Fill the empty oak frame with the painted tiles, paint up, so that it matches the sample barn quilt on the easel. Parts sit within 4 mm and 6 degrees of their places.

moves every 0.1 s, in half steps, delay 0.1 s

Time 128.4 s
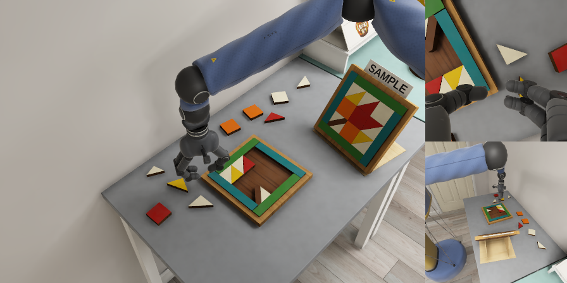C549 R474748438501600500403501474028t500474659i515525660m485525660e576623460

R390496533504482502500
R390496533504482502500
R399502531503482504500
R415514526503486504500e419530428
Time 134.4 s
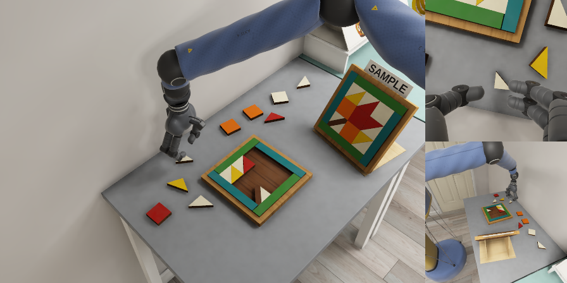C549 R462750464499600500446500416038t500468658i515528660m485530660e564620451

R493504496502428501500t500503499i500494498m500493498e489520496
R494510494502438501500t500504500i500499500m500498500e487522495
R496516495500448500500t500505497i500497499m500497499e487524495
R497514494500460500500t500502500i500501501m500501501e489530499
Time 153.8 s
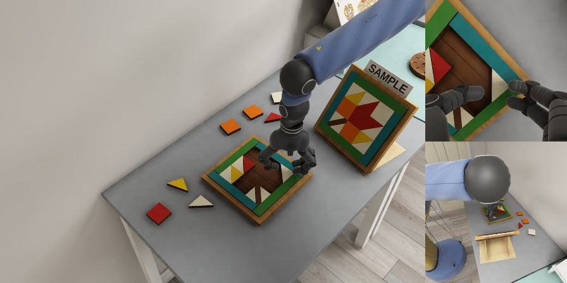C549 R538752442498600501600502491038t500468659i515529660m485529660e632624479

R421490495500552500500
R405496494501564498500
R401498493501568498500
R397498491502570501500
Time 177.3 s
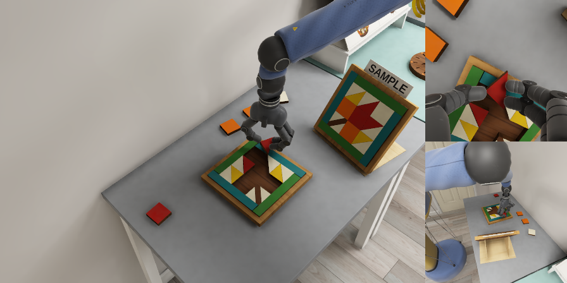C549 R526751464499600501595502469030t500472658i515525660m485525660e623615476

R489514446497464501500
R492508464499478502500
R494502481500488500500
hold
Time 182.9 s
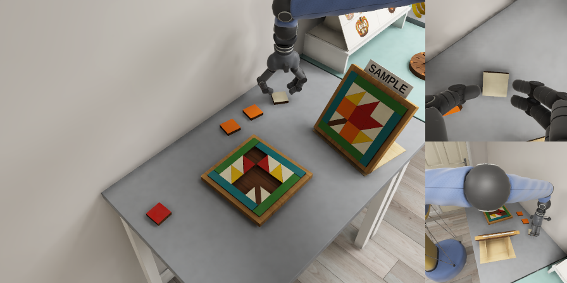C549 R546754533500600500599500514053t500461663i515537664m485537664e635628480

R498520495502500501500
R498524495
R500520496502500501500
R502514496
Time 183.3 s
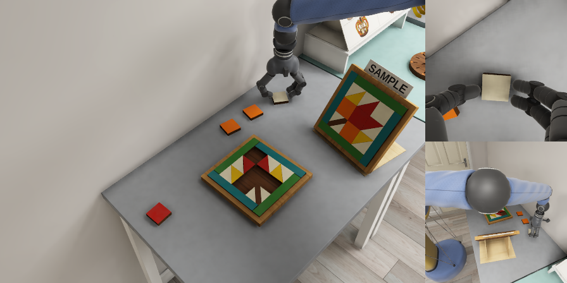C549 R545759533499600501599500514053t500461663i515537664m485537664e634631481

R502508496
R499502497
hold
hold
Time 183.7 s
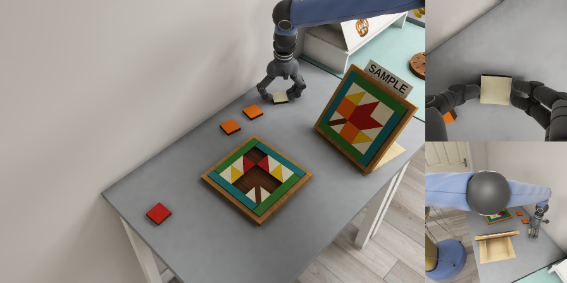C549 R545761533499600501599501514053t500461663i515537664m485537664e634632481

hold
Rt500505496i500495496m500495496
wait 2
Rt500498501i500496499m500497499
Rt500496503i500502500m500495500
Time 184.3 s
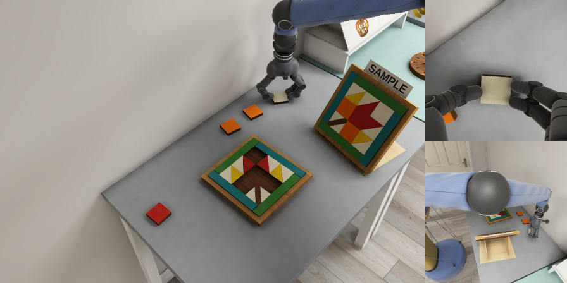C549 R545761533499600501599501514045t500466659i515533660m485533660e634632481

Rm500495500
Rt500501500i500499500m500500499
Rt500505497i500496499m500500499
Ri500495499
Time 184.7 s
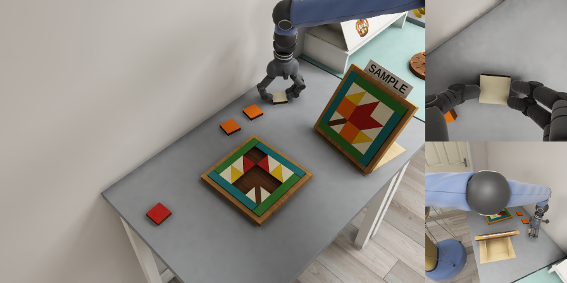C549 R546761533499600501599501514048t500462662i515534660m485530660e634632481

Rm500498500
hold
hold
R501488498t500503499
R498476495t500504499i500496499m500497499
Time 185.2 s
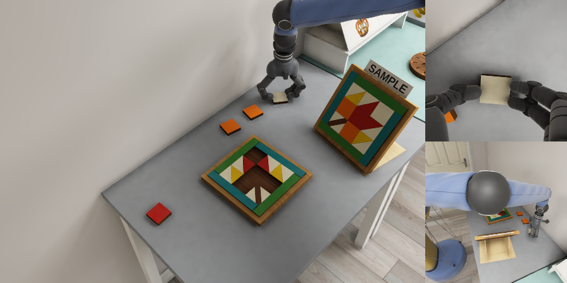C549 R545761533499600501599501514045t500464660i515532660m485531660e634632481

R492466477500506500500
R486460458500514500500
R476456436500522500500
R467460418500528500500
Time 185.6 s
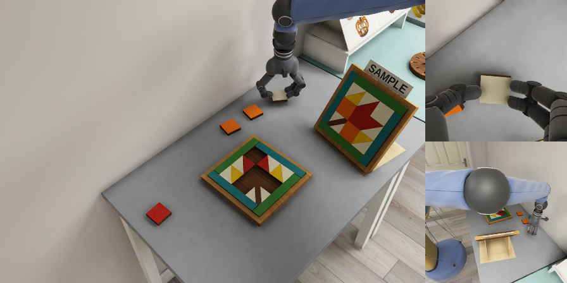C549 R544755529499600501600501509045t500464660i515531660m485531660e636629481

R463476405499534497500e488494498
R461490396498538499500
R459496395498538499500
R460498394498536499500
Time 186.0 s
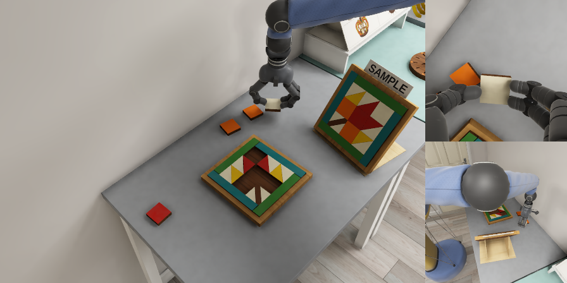C549 R536750509499600502599501483044t500464660i515531660m485531660e636627480

R459496393498536499500
R460496394498538499500e461510497
R460498394498538499500e454492493
R459502393498538499500e448484490
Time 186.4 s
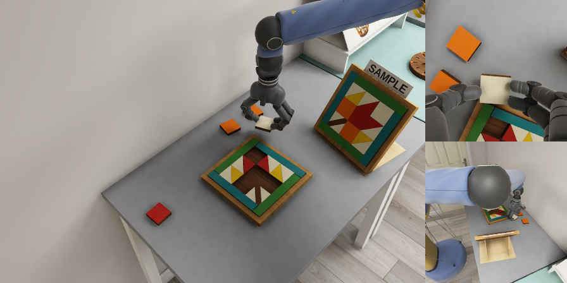C549 R527750486500600502590500456044t500464660i515531660m485531660e630629480

R465510406497534501500e450502491
R473516424498526499500e462516495
R480514446500518500500
R488508464499512502500
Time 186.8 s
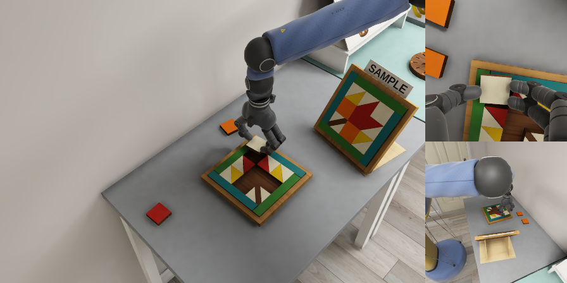C549 R520752466501600501576500435044t500464660i515531660m485531660e620628478

R494502478497508501500
hold
hold
hold
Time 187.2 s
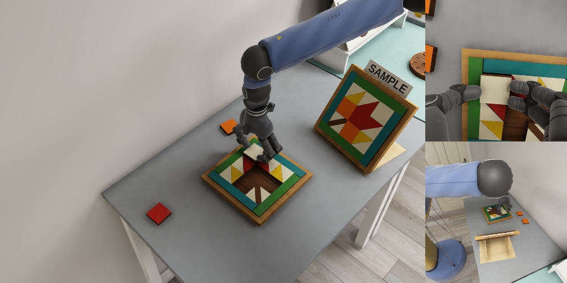C549 R518754461501600501571500430044t500464660i515531660m485531660e617630478

R499498497
R500502496501500503500
R500506496
R502508496
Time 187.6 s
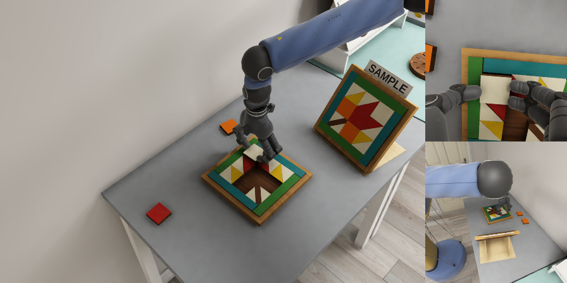C549 R518755461500600501571501430044t500464660i515531660m485531660e618630478

R499508497
R499506497
R499502497
hold
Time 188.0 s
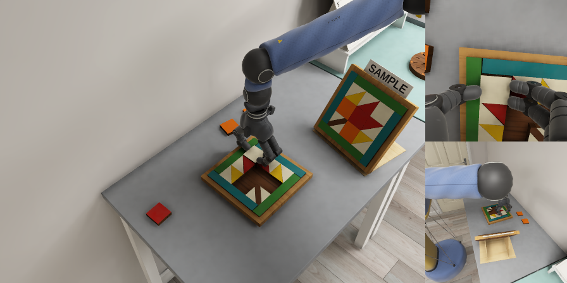C549 R518757461500600501571501430044t500464660i515531660m485531660e618632478

hold
Rt500503499i500497499m500498499
Rt500501500i500499500m500499500
Rt500499501i500501500m500501500
Rt500498503i500502500m500503500
Ri500503500
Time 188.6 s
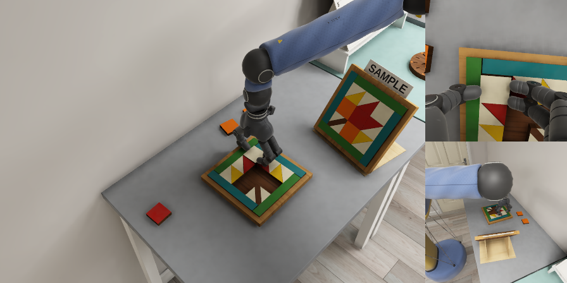C549 R518757461499600501571501430045t500464661i515531660m485531660e618632478

Rt500500499i500504502m500504502
Rt500500499
hold
hold
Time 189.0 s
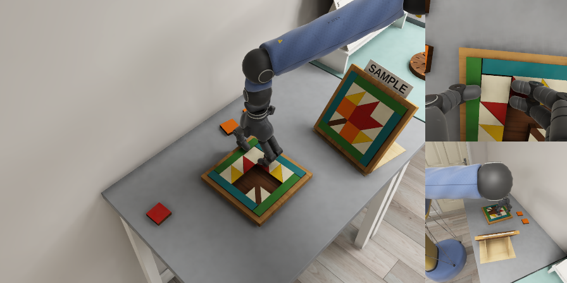C549 R518757461499600501571501430050t500463661i515535662m485535662e618632478

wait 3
R501486498t500498502i500502502m500502502
R500474500
R501464519500504500500
R501464539501506498500
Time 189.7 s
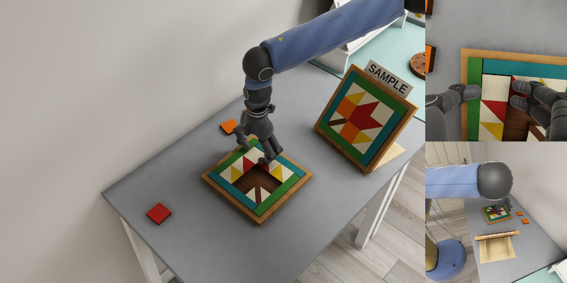C549 R518754461499600501571501430053t500462662i515537663m485537663e618630478

R503476565501508498500
R503490586500512500500e512498502
R505498603500514500500
R506498610503514499500
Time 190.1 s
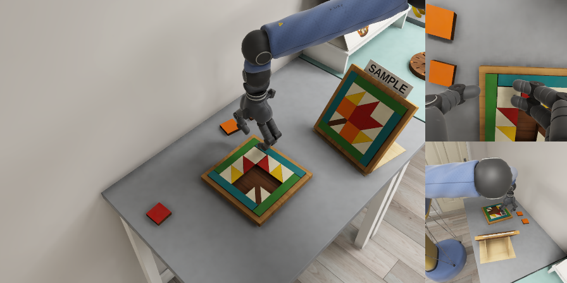C549 R518750475500600500567500425054t500461663i515538664m485537664e621628478

R505500615503516499500
R504502609502516501500
R503510598502512501500
R504516580504510500500
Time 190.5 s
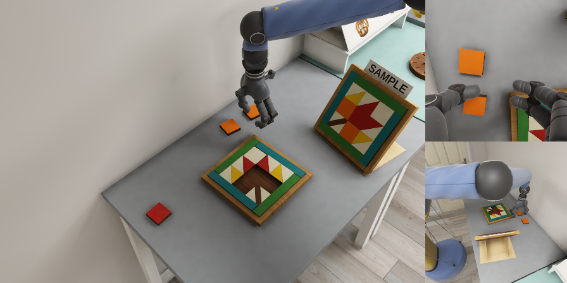C549 R519750500500600500558500418054t500461663i515538664m485537664e621630478

R501512556504508500500e479516497
R500506537502506501500e481506497
R500502516e489510499
R501498503e496510500
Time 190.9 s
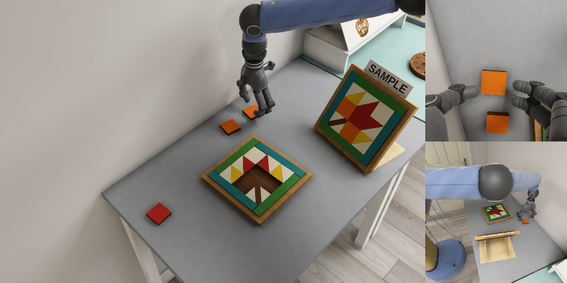C549 R520754515500600500552500415054t500461663i515538664m485537664e617632478

R501498498503500499500
R499496497
R500498496
R500508496
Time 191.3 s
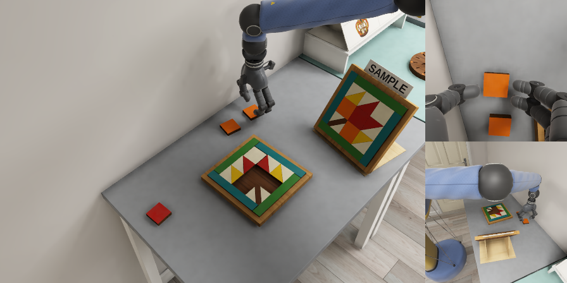C549 R520754515500600501552501415054t500461663i515538664m485537664e617633478

R501520498502500501500
R501524498
R499520497
R499514497
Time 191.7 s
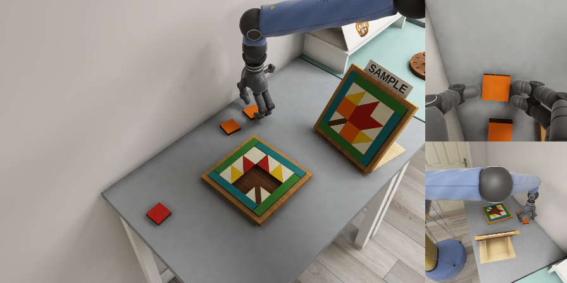C549 R520758515500600502552501415054t500461663i515538664m485537664e617635478

R500510496
hold
hold
R501496498
